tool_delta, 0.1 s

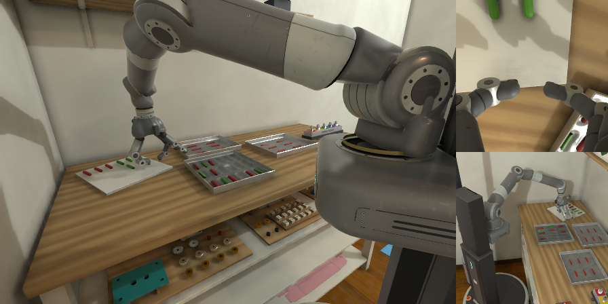R -291 282 748, -2 99 11, 69 -7 72, 29, tips 0 -28 158, 30 120 161, 0 25 160, -30 123 159. Base. Camera 332, -1 32 95, 100 3 0

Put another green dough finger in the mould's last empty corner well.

R550477503502504494501t500500500i500503497m500500500r500502498 B500500500
